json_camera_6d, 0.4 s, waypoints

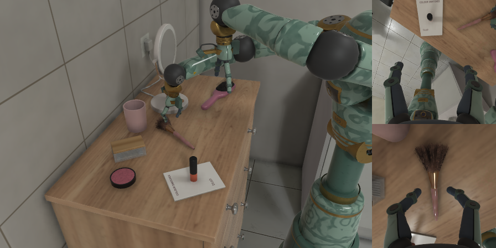R -49 -22 1076, -8 75 66, 79 -36 50, 36, tips 0 -24 96, 0 23 97. L 91 -107 783, 3 83 55, -22 -53 82, 83, tips 0 50 96, 0 -49 97. Camera 641, -3 -83 -55
{"right": {"position": [-0.049, -0.022, 1.076], "rotation": [-0.614, -0.556, 0.560, 0.785, -0.361, 0.503], "gripper": 0.036, "thumb": [0.000, -0.024, 0.096], "index": [0.000, 0.023, 0.097]}, "left": {"position": [0.091, -0.107, 0.783], "rotation": [-0.974, 0.148, -0.169, -0.223, -0.530, 0.818], "gripper": 0.083, "thumb": [0.000, 0.050, 0.096], "index": [0.000, -0.049, 0.097]}}

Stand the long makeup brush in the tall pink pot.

{"right": {"position": [-0.049, 0.008, 1.097], "rotation": [-0.612, -0.554, 0.565, 0.788, -0.361, 0.499], "gripper": 0.025, "thumb": [0.000, -0.017, 0.096], "index": [0.000, 0.015, 0.095]}, "left": {"position": [0.092, -0.107, 0.782], "rotation": [-0.974, 0.147, -0.169, -0.222, -0.531, 0.818], "gripper": 0.083, "thumb": [0.000, 0.050, 0.096], "index": [0.000, -0.049, 0.097]}}
